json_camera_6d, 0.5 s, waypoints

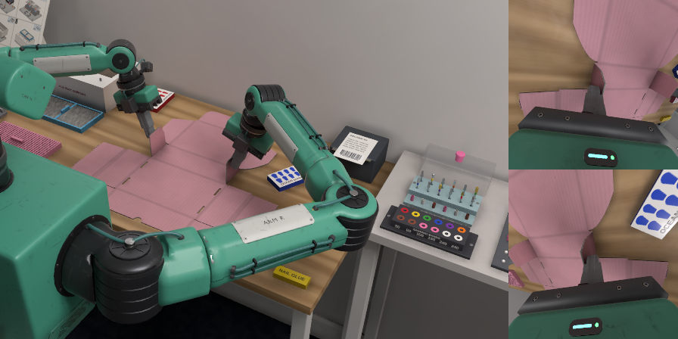R -44 -16 1546, -33 64 69, 82 55 -12, 0. L -265 -94 1635, 26 85 46, 85 3 -53, 0. Base. Camera 993, 4 -79 -61
{"right": {"position": [-0.044, -0.016, 1.546], "rotation": [0.462, -0.526, 0.714, 0.823, 0.554, -0.124], "gripper": 0.000}, "left": {"position": [-0.265, -0.094, 1.635], "rotation": [0.466, -0.526, 0.711, 0.845, 0.026, -0.534], "gripper": 0.000}, "base": [0.000, 0.000, 0.000]}

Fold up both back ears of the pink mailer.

{"right": {"position": [-0.081, -0.011, 1.575], "rotation": [0.462, -0.523, 0.716, 0.846, 0.503, -0.179], "gripper": 0.000}, "left": {"position": [-0.229, -0.065, 1.634], "rotation": [0.465, -0.524, 0.713, 0.864, 0.094, -0.494], "gripper": 0.000}, "base": [0.000, 0.000, 0.000]}
